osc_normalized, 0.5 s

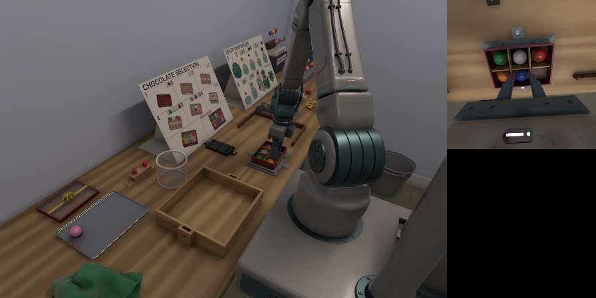R 290 -336 51, 0 -1 -100, 1 -100 1, 35. Base. Camera 50 521 636, 39 -73 -56, -86 -50 6

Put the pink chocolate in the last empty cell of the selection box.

[0.027, 0.047, 0.210, 0.000, 0.000, 0.000, 0.36, 0.000, 0.000, 0.000]
